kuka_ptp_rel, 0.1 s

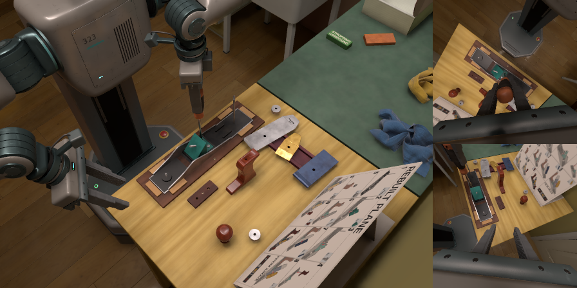R joints 112 72 -94 134 -74 67 2, 469 -246 194, 25 44 -86, 87 -50 0, 51. L joints 118 24 -93 126 -64 83 -35, 408 46 207, 1 1 -100, -71 71 0, 35. Torso joints 641. Base. Camera 906 -346 959, -41 37 -83, 70 71 -3

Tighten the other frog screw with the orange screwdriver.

R: PTP_REL {A1 0.04, A2 0.01, A3 0.03, A4 -0.03, A5 0.07, A6 0.04, A7 -0.02}
L: PTP_REL {A1 1.79, A2 -0.21, A3 -1.90, A4 0.01, A5 0.77, A6 -1.74, A7 10.95}
L: GRIP(1.0)
